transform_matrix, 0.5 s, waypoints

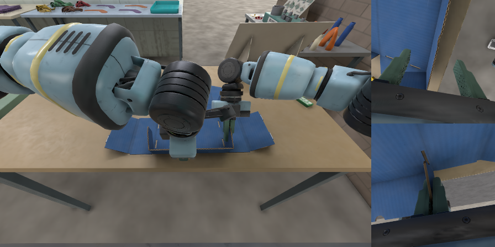R 486 -142 869, -58 0 -81, 1 -100 -1, 2. L 418 5 939, 30 0 -95, -95 0 -30, 70. Base. Head 0 49. Camera 209 0 1256, 66 0 -75, 0 -100 0
right matrix: 0.814 0.007 -0.581 0.486 0.010 -1.000 0.002 -0.142 -0.581 -0.007 -0.814 0.869; gripper: 0.002
left matrix: 0.002 -0.953 0.303 0.418 -1.000 -0.003 -0.003 0.005 0.004 -0.303 -0.953 0.939; gripper: 0.070
base: 0.000 0.000 0.000
head: -0.002 0.851

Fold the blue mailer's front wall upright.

right matrix: 0.760 0.004 -0.650 0.490 0.009 -1.000 0.004 -0.141 -0.650 -0.009 -0.760 0.865; gripper: 0.000
left matrix: 0.003 -0.953 0.302 0.442 -1.000 -0.005 -0.006 0.005 0.007 -0.302 -0.953 0.866; gripper: 0.036
head: -0.001 0.850
